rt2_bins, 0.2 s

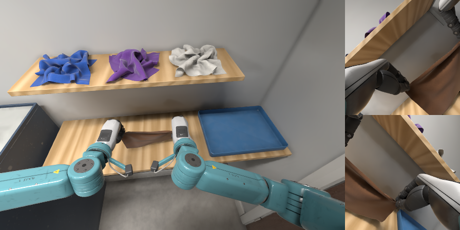R 472 -67 150, 57 -5 -82, 81 -8 57, 0, tips 14 39 125, 21 48 125, 5 48 125. L 483 138 151, 58 -5 -82, -81 7 -58, 0, tips 17 -41 125, 21 -49 125, 7 -43 124. Base. Camera 125 -9 612, 67 -8 -74, -12 -99 0

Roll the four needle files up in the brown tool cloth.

0 120 129 125 128 128 128 255 128 128 128 128 128 128 128 128 128 120 129 125 128 128 128 255 128 128 128 128 128 128 128 128 128 128 128 128
